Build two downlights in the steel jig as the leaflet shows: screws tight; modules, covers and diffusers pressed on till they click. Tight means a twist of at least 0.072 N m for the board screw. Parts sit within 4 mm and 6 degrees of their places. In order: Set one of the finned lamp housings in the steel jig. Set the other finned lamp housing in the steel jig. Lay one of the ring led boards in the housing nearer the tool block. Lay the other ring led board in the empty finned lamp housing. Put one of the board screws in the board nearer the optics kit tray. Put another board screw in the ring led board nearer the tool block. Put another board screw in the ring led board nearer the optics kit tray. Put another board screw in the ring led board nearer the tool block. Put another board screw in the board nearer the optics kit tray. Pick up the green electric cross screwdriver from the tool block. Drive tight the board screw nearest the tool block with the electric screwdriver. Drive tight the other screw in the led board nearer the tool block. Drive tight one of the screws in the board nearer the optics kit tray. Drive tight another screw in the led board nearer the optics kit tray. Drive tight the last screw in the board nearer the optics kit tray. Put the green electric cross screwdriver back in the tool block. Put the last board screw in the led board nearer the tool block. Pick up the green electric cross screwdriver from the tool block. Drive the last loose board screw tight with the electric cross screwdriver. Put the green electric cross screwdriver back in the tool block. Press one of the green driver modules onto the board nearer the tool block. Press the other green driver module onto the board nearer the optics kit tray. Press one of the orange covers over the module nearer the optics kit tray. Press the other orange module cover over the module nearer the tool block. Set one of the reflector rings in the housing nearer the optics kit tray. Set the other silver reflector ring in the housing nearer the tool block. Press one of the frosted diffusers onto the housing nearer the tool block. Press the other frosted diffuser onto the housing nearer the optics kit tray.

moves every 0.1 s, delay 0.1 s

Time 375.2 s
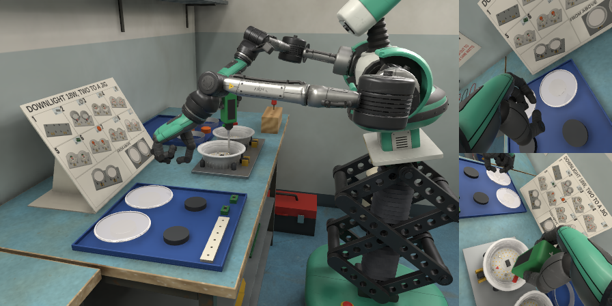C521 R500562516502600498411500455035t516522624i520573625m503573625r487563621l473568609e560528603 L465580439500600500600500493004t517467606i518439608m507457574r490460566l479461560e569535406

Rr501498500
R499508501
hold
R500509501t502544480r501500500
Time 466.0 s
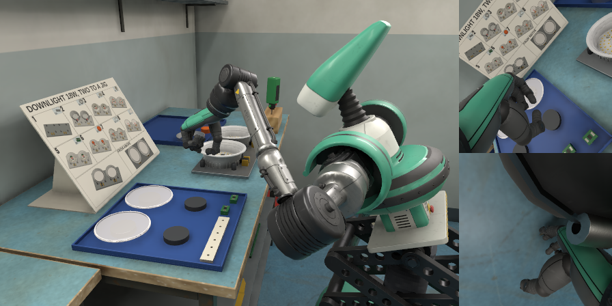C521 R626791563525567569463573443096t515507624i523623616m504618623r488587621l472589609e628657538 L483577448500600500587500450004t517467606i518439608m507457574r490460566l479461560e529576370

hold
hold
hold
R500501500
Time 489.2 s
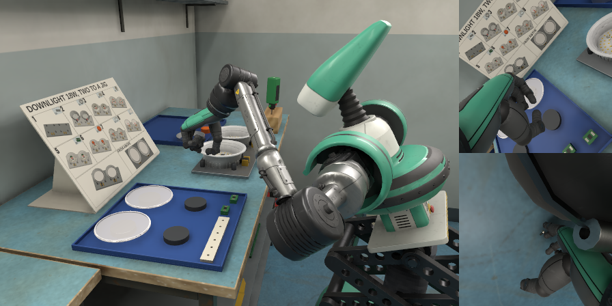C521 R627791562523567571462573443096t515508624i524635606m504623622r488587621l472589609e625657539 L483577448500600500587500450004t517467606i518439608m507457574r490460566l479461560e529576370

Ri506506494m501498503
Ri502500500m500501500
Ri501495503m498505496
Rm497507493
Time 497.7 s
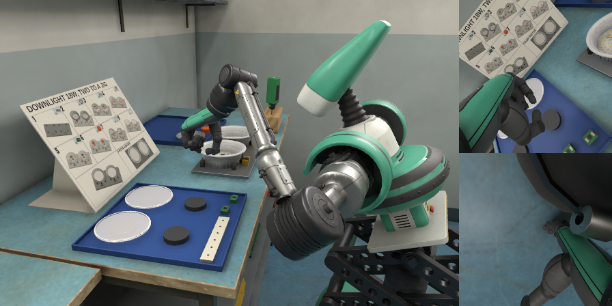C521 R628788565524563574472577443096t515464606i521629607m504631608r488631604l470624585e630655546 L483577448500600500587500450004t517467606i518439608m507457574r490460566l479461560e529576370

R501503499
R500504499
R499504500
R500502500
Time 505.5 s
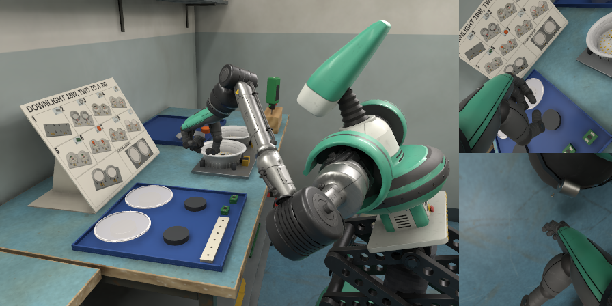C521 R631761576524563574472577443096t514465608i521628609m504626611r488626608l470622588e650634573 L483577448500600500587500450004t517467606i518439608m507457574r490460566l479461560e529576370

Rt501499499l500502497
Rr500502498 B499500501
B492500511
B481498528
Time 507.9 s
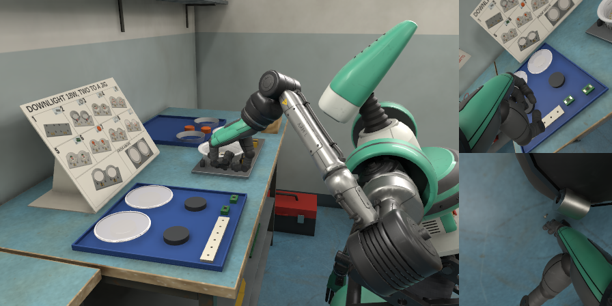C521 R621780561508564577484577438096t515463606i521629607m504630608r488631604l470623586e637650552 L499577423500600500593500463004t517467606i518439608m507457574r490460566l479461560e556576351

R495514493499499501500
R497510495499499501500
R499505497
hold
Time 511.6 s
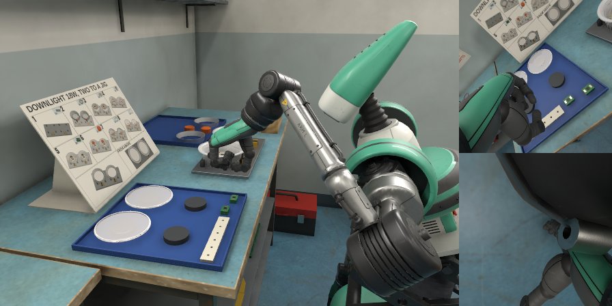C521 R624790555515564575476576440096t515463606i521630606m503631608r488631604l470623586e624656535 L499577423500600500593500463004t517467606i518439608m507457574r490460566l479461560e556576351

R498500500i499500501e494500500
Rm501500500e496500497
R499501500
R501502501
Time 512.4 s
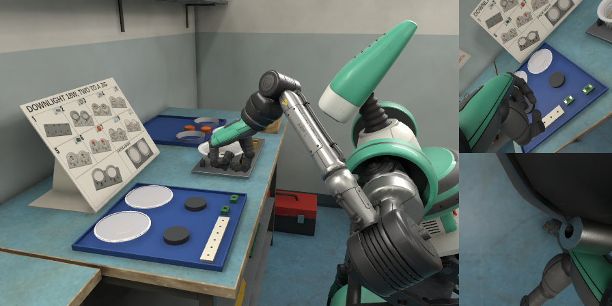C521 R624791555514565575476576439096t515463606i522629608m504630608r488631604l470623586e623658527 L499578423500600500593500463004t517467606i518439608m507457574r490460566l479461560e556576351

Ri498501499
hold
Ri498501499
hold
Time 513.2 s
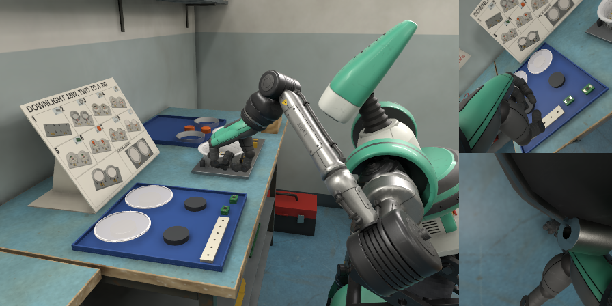C521 R624791555514564575476576440096t515463606i521630607m504630608r488631604l470623586e623658524 L499577423500600500593500463004t517467606i518439608m507457574r490460566l479461560e556576351

R500498501
R500497500
Ri498500500m502500500
hold
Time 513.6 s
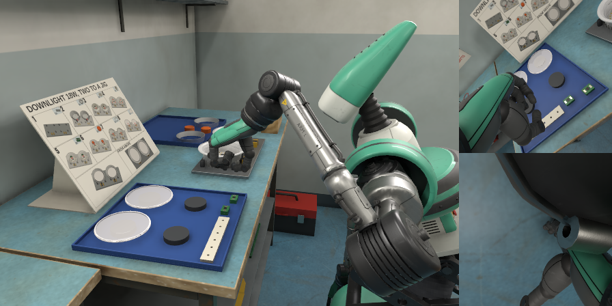C521 R624790555514564575476576440096t515463606i521630606m504630608r488631604l470623586e622656537 L499577423500600500593500463004t517467606i518439608m507457574r490460566l479461560e556576351

Rm501500500
hold
Ri500499500m500500501
Rm500501500
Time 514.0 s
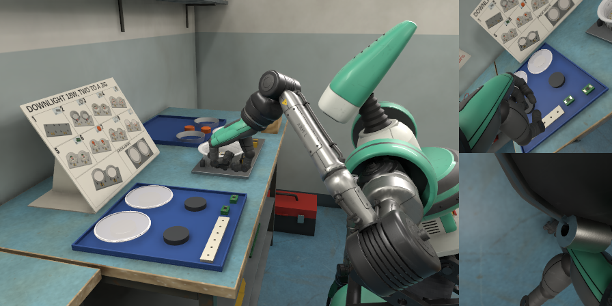C521 R624790555514564575476576440096t515463606i520630607m505630608r488631604l470623586e621656537 L499577423500600500593500463004t517467606i518439608m507457574r490460566l479461560e556576351

hold
Ri501500500m500500499
hold
hold
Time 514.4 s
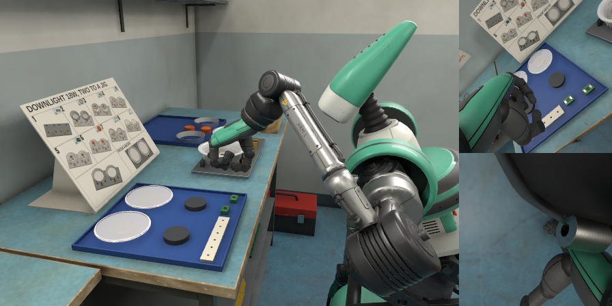C521 R624790555514564575476576440096t515463606i520629607m504631608r488631604l470623586e621656537 L499577423500600500593500463004t517467606i518439608m507457574r490460566l479461560e556576351

hold
hold
hold
hold
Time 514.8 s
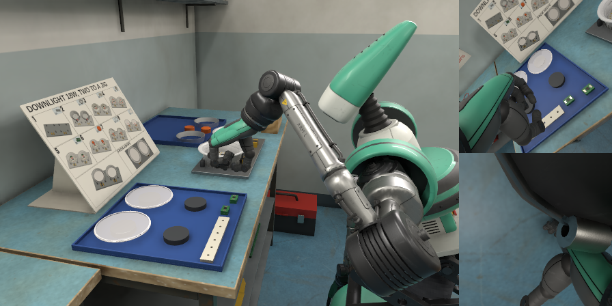C521 R624790555514564575476576440096t515463606i521629607m504630608r488631604l470623586e621656537 L499577423500600500593500463004t517467606i518439608m507457574r490460566l479461560e556576351

R500496500
R500492500
R500493501
hold
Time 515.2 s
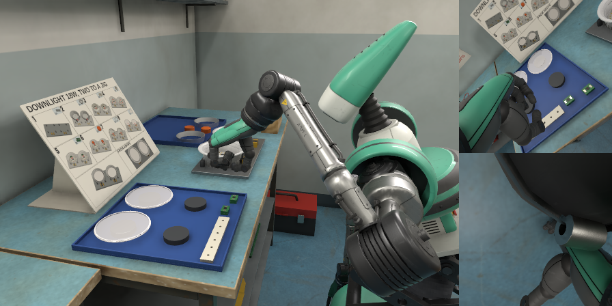C521 R624789555514564575476576440096t515463606i521629607m504630608r488631604l470623586e621655542 L499577423500600500593500463004t517467606i518439608m507457574r490460566l479461560e556576351

R500499499
hold
hold
Ri501500501m500500501r499500501l499500500
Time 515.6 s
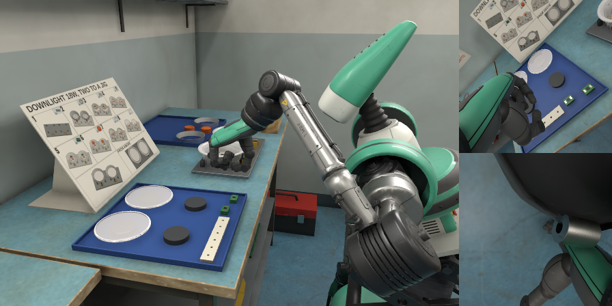C521 R624788555514564575476576440096t515463606i521629607m504630608r488631604l470623586e621654544 L499577423500600500593500463004t517467606i518439608m507457574r490460566l479461560e556576351

Rl499499501
Rr499498501l499499501
Ri501500501r499498501l499499501
Rl499499501
Rm500500501r499498501l499499501
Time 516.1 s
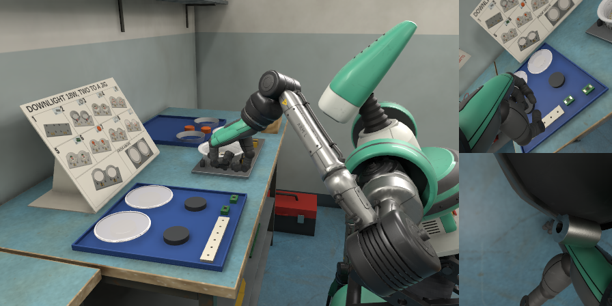C521 R624788555514564575476576440096t515463606i522630608m504630609r486629606l470619590e621654544 L499577423500600500593500463004t517467606i518439608m507457574r490460566l479461560e556576351

Ri501500501l499499501
Rr499498501l499499501
Rl499499501
Rr499498501l499499501
Rm500500501l499499501
Rl499499501
R499500501r500498501l499499501
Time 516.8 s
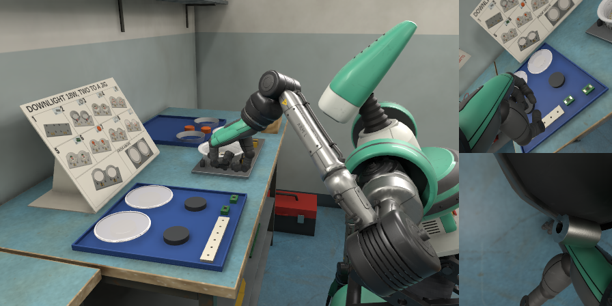C521 R624788555514564575476576440096t515463606i523630609m504630610r485626607l468615594e621654544 L499577423500600500593500463004t517467606i518439608m507457574r490460566l479461560e556576351

R496499504
R493498506l499499501
R491498508m500500501r500498501
R492498507l499499501
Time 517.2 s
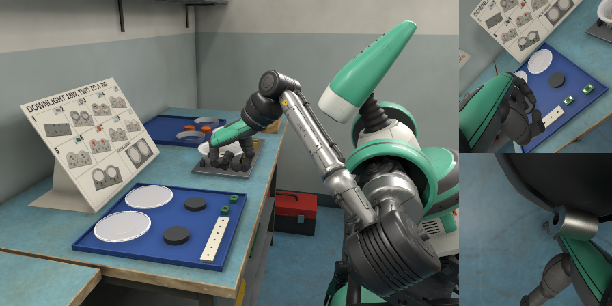C521 R622787557514564575476576440096t515463606i523630609m504630611r485624608l467614596e620654545 L499577423500600500593500463004t517467606i518439608m507457574r490460566l479461560e556576351

R495499505
Rr500498501l500499501
Rl500499501
Rm500500501
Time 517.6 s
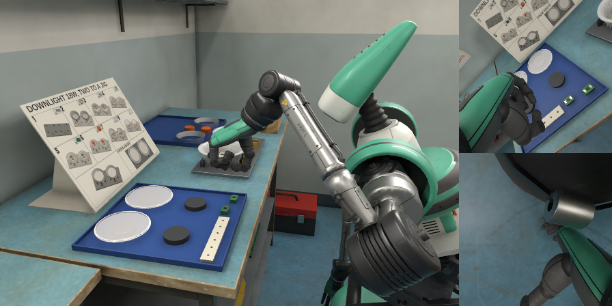C521 R621787558514564575476576440096t515463606i523630609m504630611r485622609l466613596e619654546 L499577423500600500593500463004t517467606i518439608m507457574r490460566l479461560e556576351

Rr501498501l500499501
Ri499500501m499500501l500499501
hold
Rr500498501l500499501
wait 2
Rr500498501l501499501
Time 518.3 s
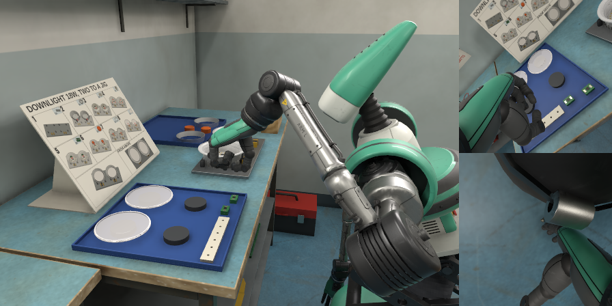C521 R621787558514564575476576440096t515463606i523630610m503631612r485618611l467610598e619654546 L499577423500600500593500463004t517467606i518439608m507457574r490460566l479461560e556576351

hold
Rm500500501
Rr500498501l500499501
hold
Rm500499501l500499501
Rm500498501r500498501
Rl501499501
hold
Rm500499501r500498501
Rl500499501
Rm500499501
Rm500498501r500498501l500499501
Rl500499501
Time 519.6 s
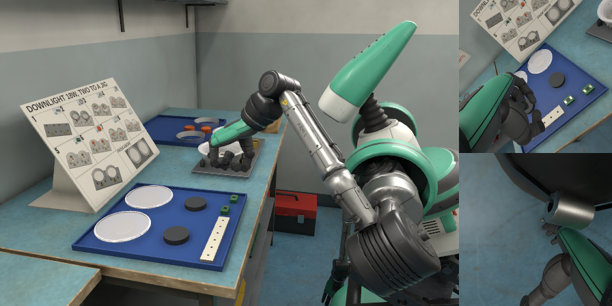C521 R621787558514564575476576440096t515463606i523630610m504628615r486613614l468607600e619654546 L499577423500600500593500463004t517467606i518439608m507457574r490460566l479461560e556576351

hold
Rm500499501r500498501l500499501
Rl501499501
Rm500499501
Rm500498501r500498500l501499501
Rr500498500l500499501
Rl500499501
Rm500498501
Rl500499501
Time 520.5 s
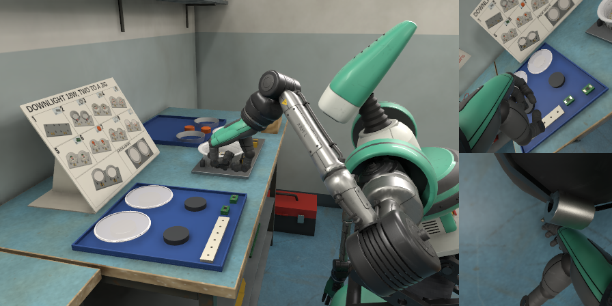C521 R621787558514564575476576440096t515463606i523630610m504624618r486608615l469603603e619654546 L499577423500600500593500463004t517467606i518439608m507457574r490460566l479461560e556576351

Rl500499501
Rm500499501
Rm500499501l501499501
Rm500499501l501499501
Rt500503503i499499499m500502494r502516494l501512492
Rt500500499i499500497m500508490r502521491l501521482
Rt500500499
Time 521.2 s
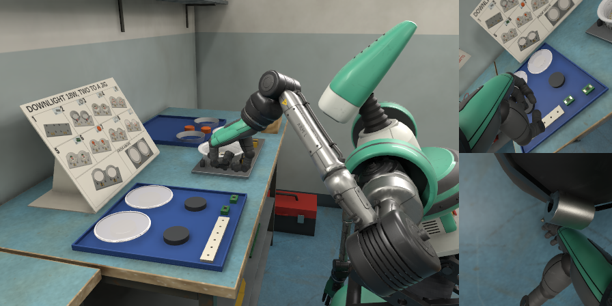C521 R621787558514564575476576440096t515465608i522629610m504623616r487616613l470607601e619654546 L499577423500600500593500463004t517467606i518439608m507457574r490460566l479461560e556576351

Rm500506494r500510494l500511489
Rr500504497
Rr500502498
Rl499503496
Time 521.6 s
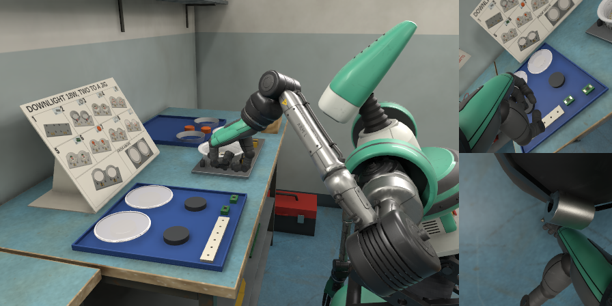C521 R621787558514564575476576440096t515464606i522630607m504630608r488630605l471620589e619654546 L499577423500600500593500463004t517467606i518439608m507457574r490460566l479461560e556576351

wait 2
R500499501
R501499502
hold
R500500501
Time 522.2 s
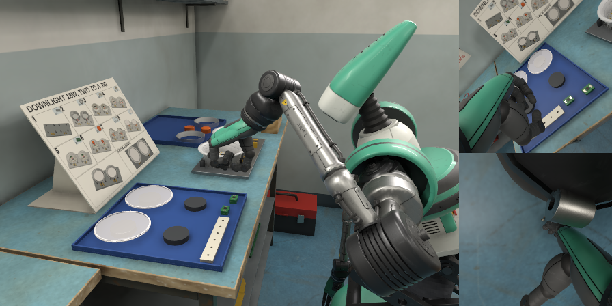C521 R621787559514564575476576440096t515464606i522630607m504630608r488631605l471621589e619653546 L499577423500600500593500463004t517467606i518439608m507457574r490460566l479461560e556576351

hold
R500500500
Ri502494507l499504495
hold
Ri502493506
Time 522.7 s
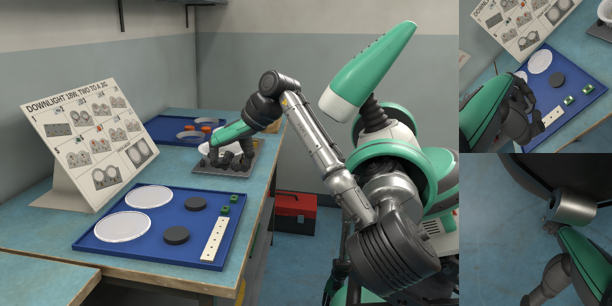C521 R621787559514564575476576440096t515464606i522629608m504630608r488631605l471621588e619653546 L499577423500600500593500463004t517467606i518439608m507457574r490460566l479461560e556576351

Ri501500501
Rl499502497
hold
Ri500503498
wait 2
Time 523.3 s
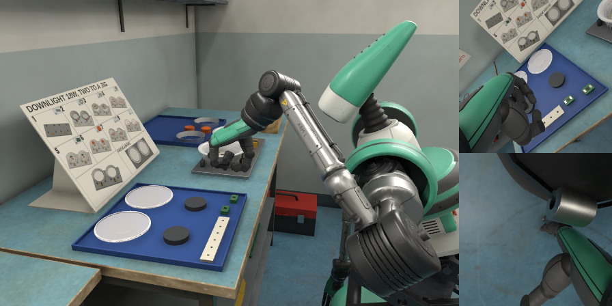C521 R621787559514564575476576440096t515464606i524627613m504630608r488631605l470623586e619653546 L499577423500600500593500463004t517467606i518439608m507457574r490460566l479461560e556576351

hold
R501500499500501500500i500501500
R502500498499503499500
R503500496499504499500
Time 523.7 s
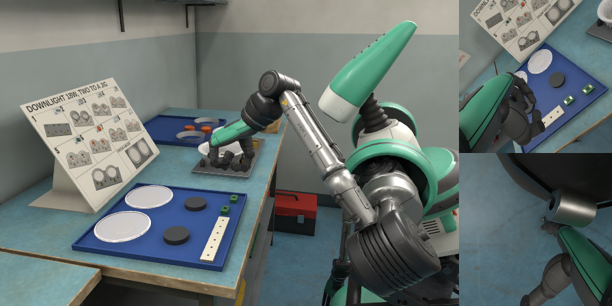C521 R621787559515564575476576440096t515464606i524629611m504630608r488631605l470623586e619653546 L499577423500600500593500463004t517467606i518439608m507457574r490460566l479461560e556576351

R504500496500504499500
R504500495500504499500
R504500496499504500500
R504501496499504500500
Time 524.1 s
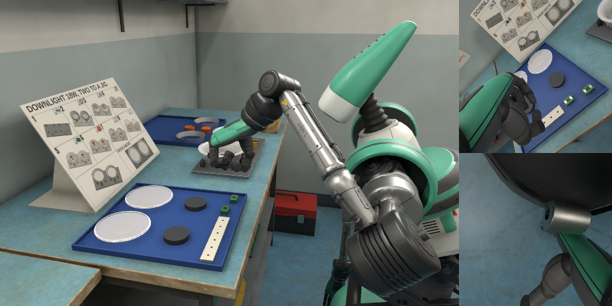C521 R623787557520564574474576441096t515464606i524629611m504630608r488631605l470623586e619654545 L499577423500600500593500463004t517467606i518439608m507457574r490460566l479461560e556576351

R504501496499504499500
R503501496500504499500
R503501497500504499500
R504502496499504499500
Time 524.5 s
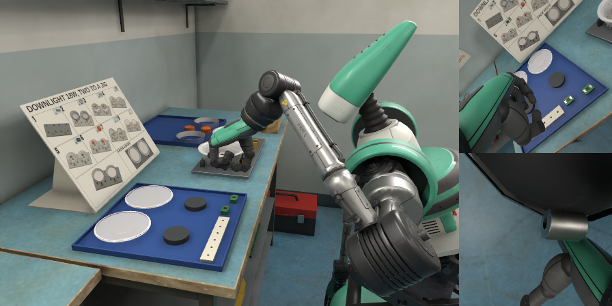C521 R624788555526565572471576442096t515464606i524629611m504630608r488631605l470623586e620654545 L499577423500600500593500463004t517467606i518439608m507457574r490460566l479461560e556576351

R503502496499503500500
R503502497500503500500
hold
hold
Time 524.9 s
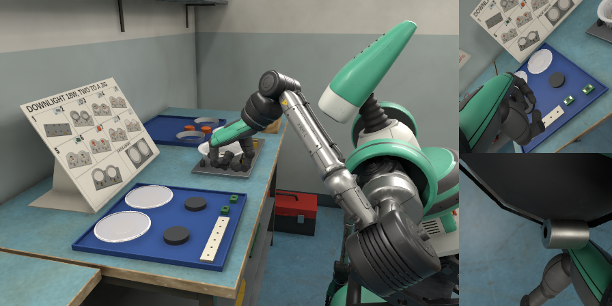C521 R626789554529565570468576443096t515464606i524629611m504630608r488631605l470623586e620655542 L499577423500600500593500463004t517467606i518439608m507457574r490460566l479461560e556576351

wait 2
R500501500
R500503500
R501504499
R500503500
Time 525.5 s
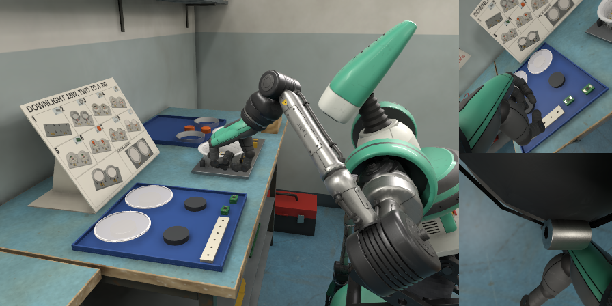C521 R626789554529565570468576443096t515464606i524629611m504630608r488631605l470623586e620655540 L499577423500600500593500463004t517467606i518439608m507457574r490460566l479461560e556576351

R500502500
hold
hold
hold
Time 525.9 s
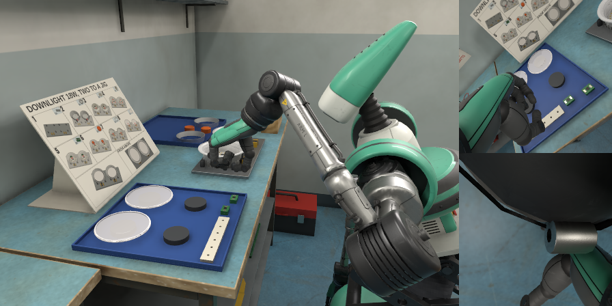C521 R626790554529565570468576443096t515464606i524629611m504630608r488631605l470623586e620656536 L499577423500600500593500463004t517467606i518439608m507457574r490460566l479461560e556576351

hold
hold
hold
hold
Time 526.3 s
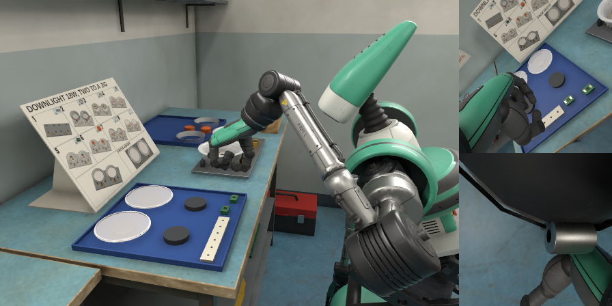C521 R626790554529565570468576443096t515464606i524629611m504630608r488631605l470623585e620656536 L499577423500600500593500463004t517467606i518439608m507457574r490460566l479461560e556576351

hold
hold
R500500500e500501491
R500501501e500502486
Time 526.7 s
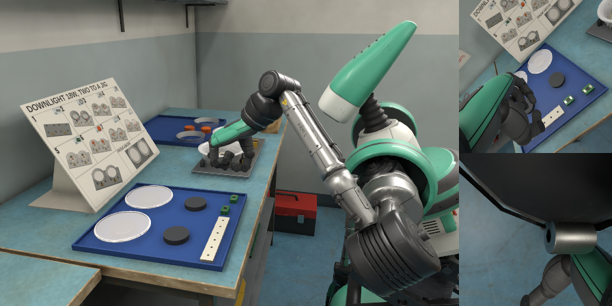C521 R626790554529565570468576443096t515464606i524629611m504630608r488631605l470624585e620656536 L499577423500600500593500463004t517467606i518439608m507457574r490460566l479461560e556576351

Re501502487
hold
R500500500
hold
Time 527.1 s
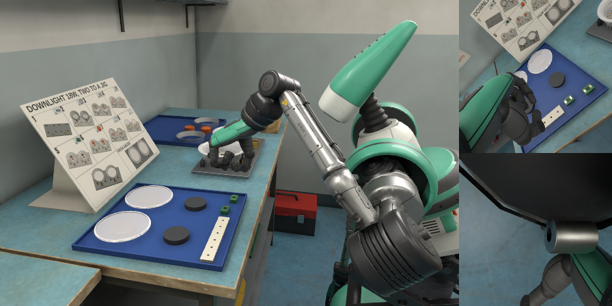C521 R626791554529565570468576443096t515464606i524629611m504630608r488631605l470624585e621657531 L499577423500600500593500463004t517467606i518439608m507457574r490460566l479461560e556576351

hold
hold
hold
R499500500e500501495
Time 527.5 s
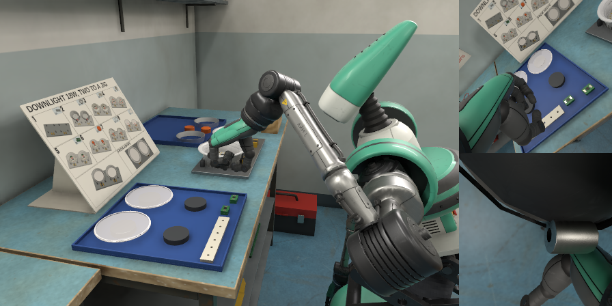C521 R626791554529565570468576443096t515464606i524629611m504630608r488631605l470624585e621657531 L499577423500600500593500463004t517467606i518439608m507457574r490460566l479461560e556576351

Re500501494
hold
Ri500501499
Ri500503497
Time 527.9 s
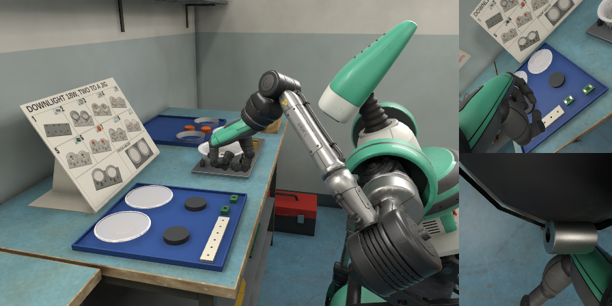C521 R626791554529565570468576443096t515464606i524629612m504630608r488631605l470624585e621657529 L499577423500600500593500463004t517467606i518439608m507457574r490460566l479461560e556576351

Ri500505495
R500498501500500499500i500504496e498497517
R500496500e496495531
R500496501500500500500i500500501
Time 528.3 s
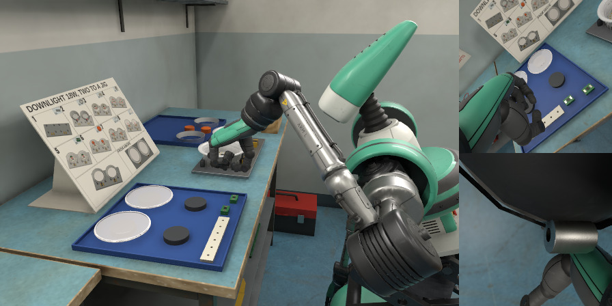C521 R626791554530565570469576443096t515464606i524632609m504630608r488631605l469624585e620657532 L499578423500600500593500463004t517467606i518439608m507457574r490460566l479461560e556576351

R502498502i500497503
R502500502
R501502501i500497502
R500502499i500499501
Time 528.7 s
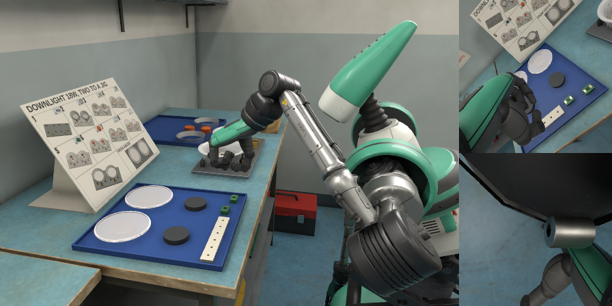C521 R626790555530565570469576443096t515464606i524630610m504630608r488631605l469624584e620656538 L499577423500600500593500463004t517467606i518439608m507457574r490460566l479461560e556576351

hold
R500501500
hold
hold
